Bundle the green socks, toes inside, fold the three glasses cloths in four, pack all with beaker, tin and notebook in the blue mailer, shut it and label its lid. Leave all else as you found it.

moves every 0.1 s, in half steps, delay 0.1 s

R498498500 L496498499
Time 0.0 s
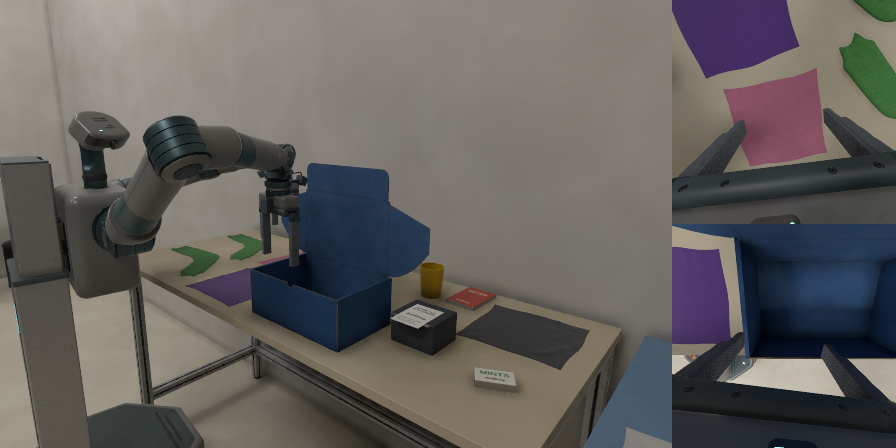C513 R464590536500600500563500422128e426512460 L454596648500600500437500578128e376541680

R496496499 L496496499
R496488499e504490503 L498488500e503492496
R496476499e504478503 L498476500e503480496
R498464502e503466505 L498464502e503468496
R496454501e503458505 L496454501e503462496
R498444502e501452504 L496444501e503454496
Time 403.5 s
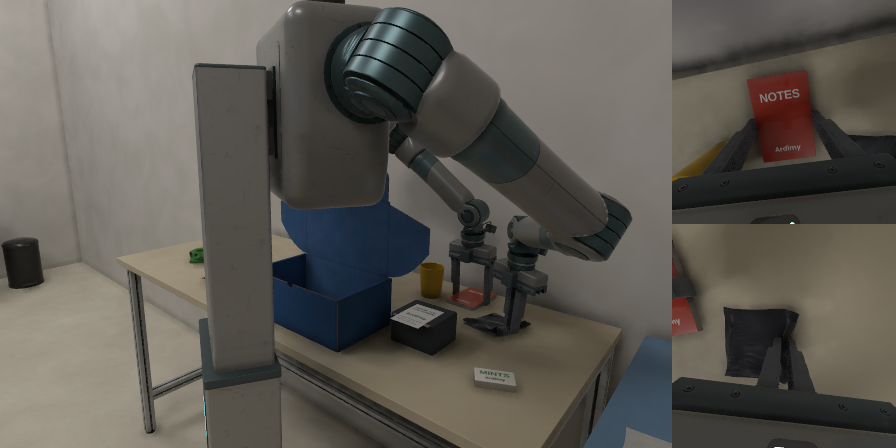C513 R614631513497600506545507411010e604541427 L603630564506600506570500428090e542508592

R493500505500500502495
R495500505500500500495
R495500503
hold
hold
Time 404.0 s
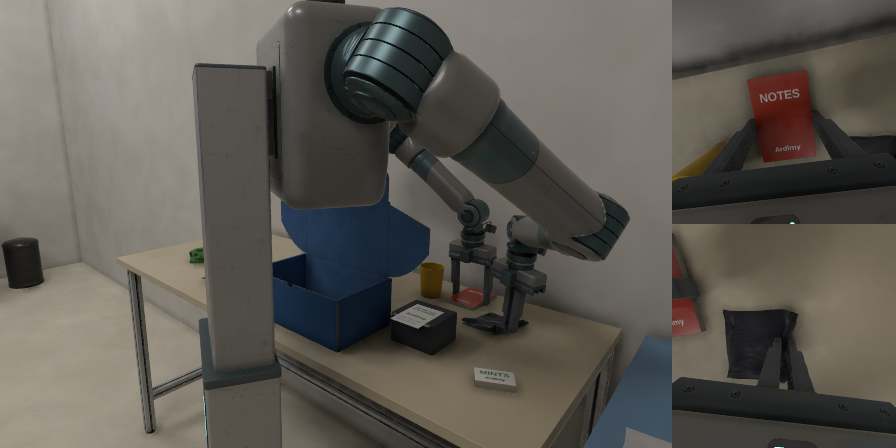C513 R613631514497600507545507411010e604541428 L603630564506600506570500428090e542508592

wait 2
R498490500 L498478498
R498480500498500500500 L498456498
R498466500 L501422496500502498500
R496456499496500499500 L499398496
R498450500496500497500 L499382492e487430522
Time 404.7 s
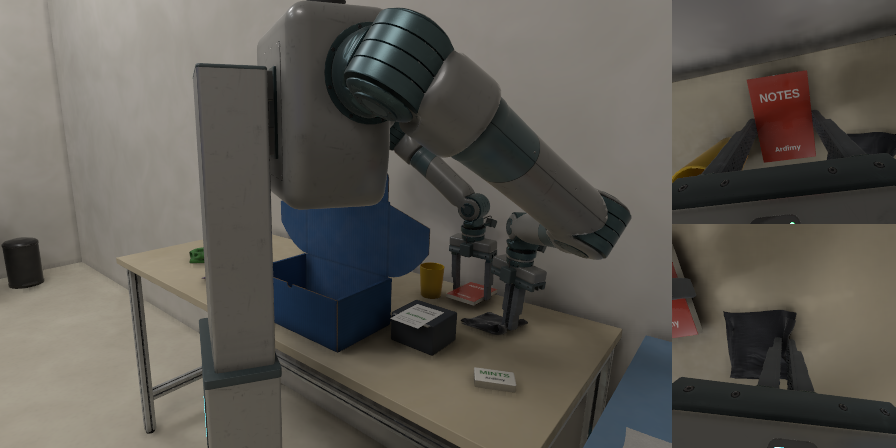C513 R613627515497600506545506411009e605539428 L603622564507600506569500428090e540501595

R497448504494500497500 L495376489e489426519
R497450506 L494376487
R495452505494500497500 L490376484
R495452505 L488378484
R493450505494500497500 L484378482
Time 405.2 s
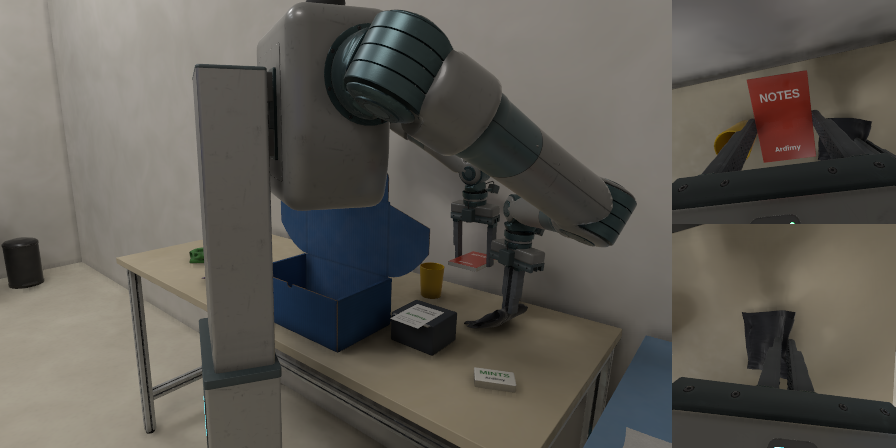C513 R613616516499600502545502411009e607534431 L602595561507600506569499428090e535485600

R495450503 L480378483e480436509
R497448504 L479378481e481436507
R498450500 L473380480e477436507
R496450499 L469384477e475442506
R498452498 L467388479e473448506
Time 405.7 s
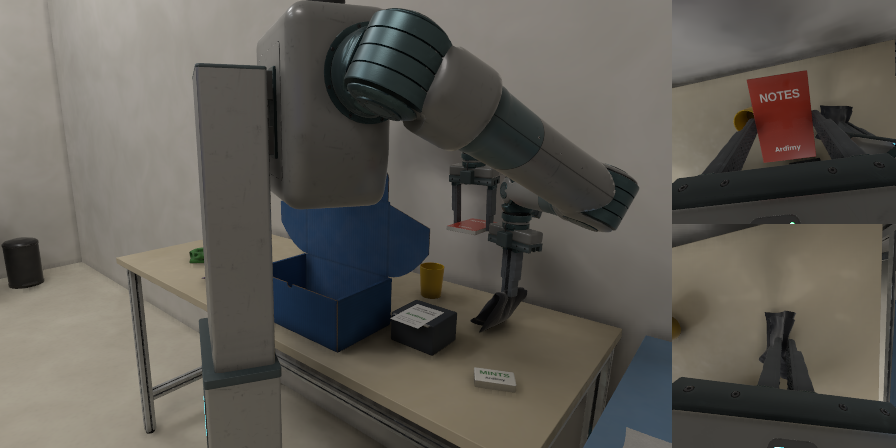C513 R612606517500600500545500411009e610528432 L598568558507600506569499428090e529471603

R498454500 L469396479e475452504
R498464500 L474418484e484460500
R498472500 L482442487
L491468493
L497484495
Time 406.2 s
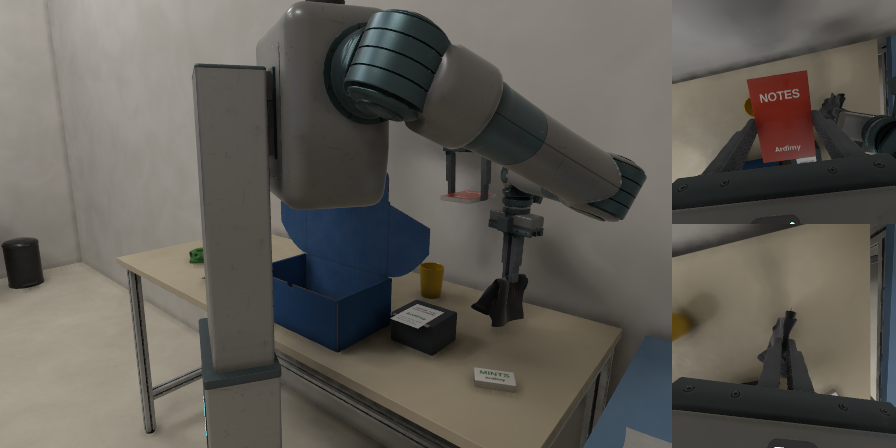C513 R612597518500600500545500411009e611525432 L592549555507600506569500428090e524462604

hold
hold
hold
hold
R499498496
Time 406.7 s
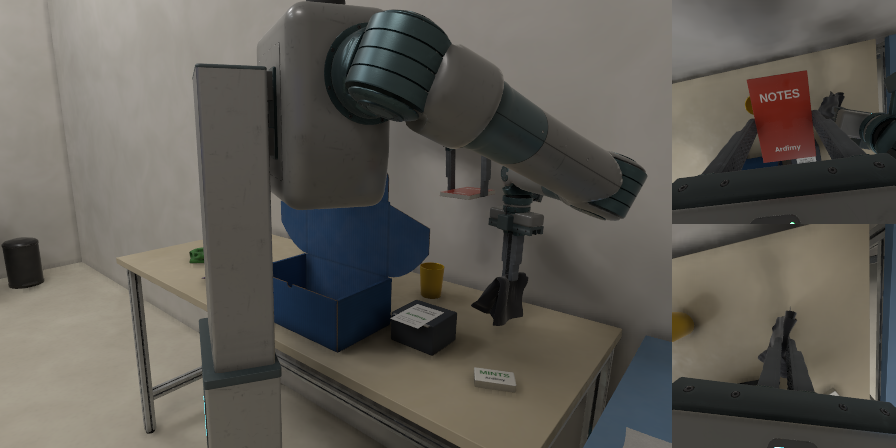C513 R612597518500600500545500411009e611525432 L592549555507600506569500428090e524462604

L499498496
hold
hold
hold
hold
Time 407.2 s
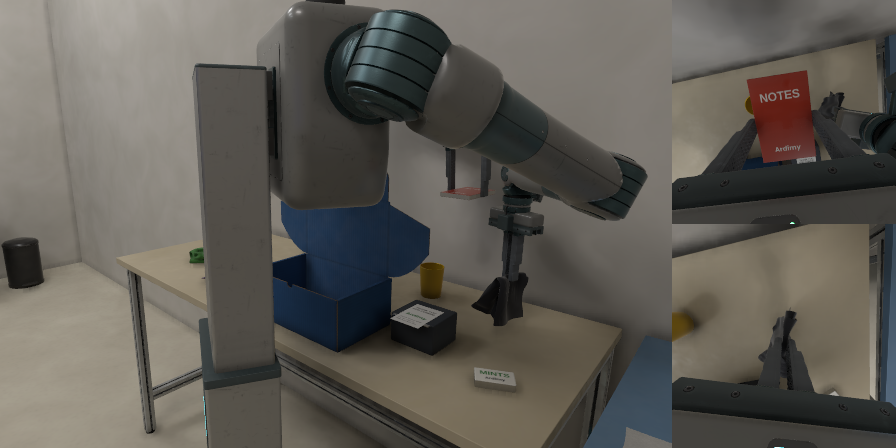C513 R612597518500600500545500411009e611525432 L592549554507600506569500428090e524462603

hold
hold
R495490491 L497484493
R490482484500498500500 L494470487500502500500
R486472474500494500500e513488480 L491448478500506500500
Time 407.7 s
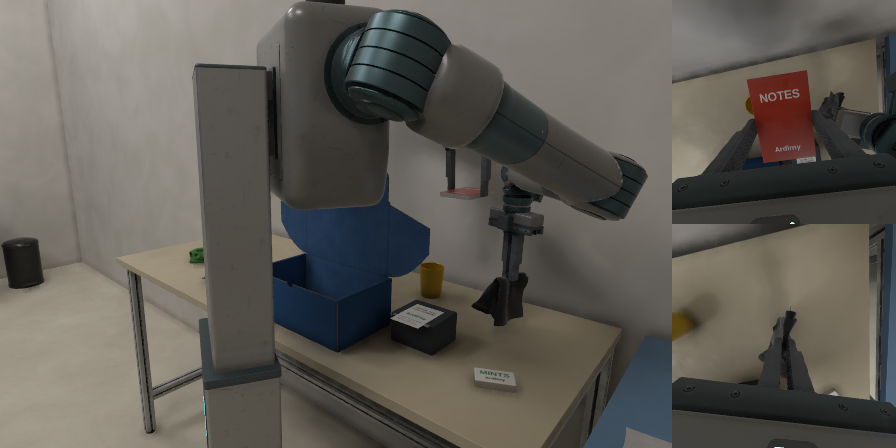C513 R612597517500600500545500411009e612524431 L592548554507600506569500428090e524461603

R481464467500492500500e518482474 L490434472500508500500
R477458460500492500500 L488426468500510500500
R478456456500492500500 L486426468500510500500
R475458452500492502500 L485434465500512502500
R474462446500490502500 L483444463500514502500
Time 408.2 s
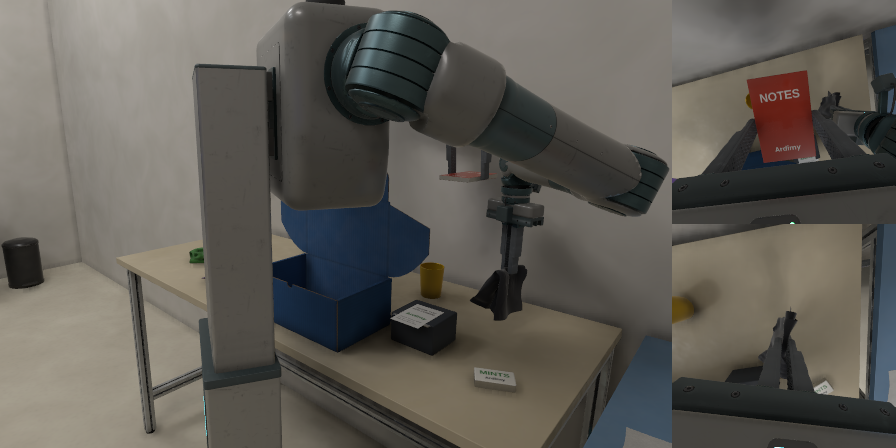C513 R607589510500600500550500414009e616521423 L590533549507600505564499423090e523454602

R470464439500490500500 L483454461500514500500e510472485
R469466433500490500500 L482460459500514500500e508472487
R467466433498490500500 L482464459500514500500
R471470435498490502500 L481466463500514500500
R477476450498492502500 L486474472500510500500
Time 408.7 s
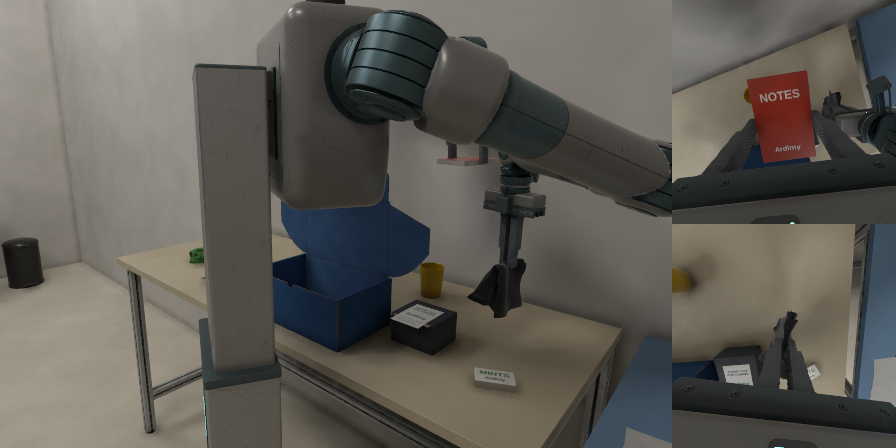C513 R601581496501600501557500418009e620519412 L586524540507600505555500417090e524448599

R483484463500494502500 L489480478500508500500
R489490480
hold
R497498495
hold
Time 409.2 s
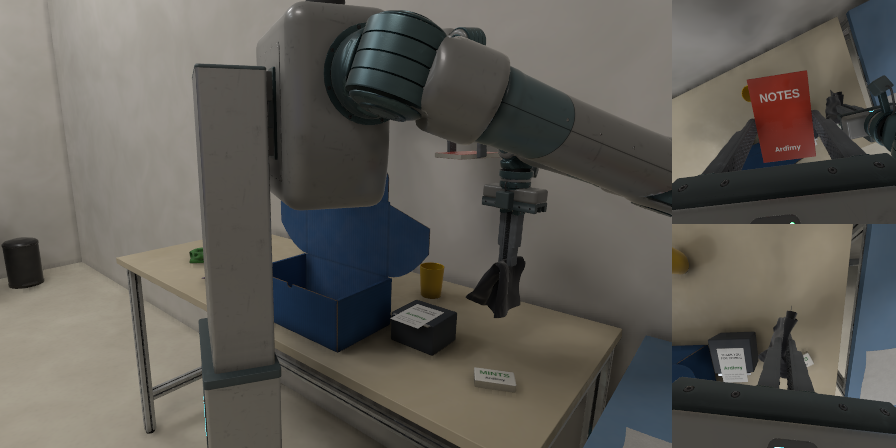C513 R598579490499600500560501420009e620518408 L585521537508600504551500414090e525447599

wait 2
R501498496
hold
R505498495 B498500502
R507498493 B497501503
R507498491500502498500 B496501504
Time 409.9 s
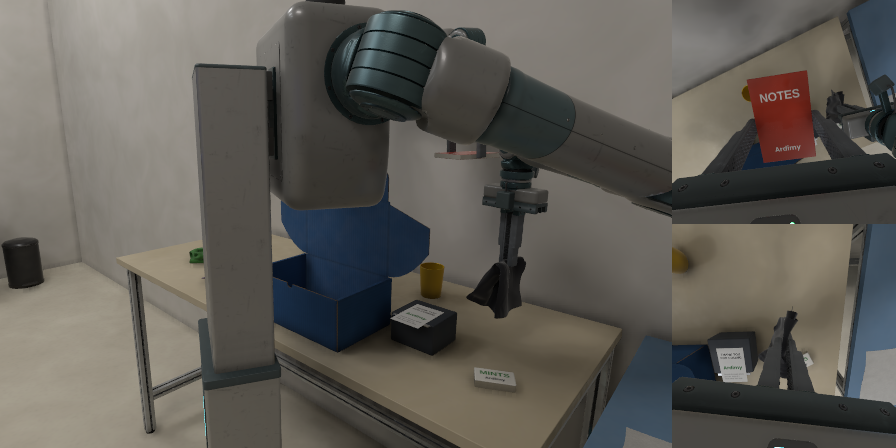C513 R599579490499600500560501420009e620518408 L584521538507600504552500415090e523447599

R510496489 B496501505
R514498488500504500500 B495501506
R520498485500504500500 B494502507
R523500483500504500500 B493502508
R523498483500504500500 B492502509
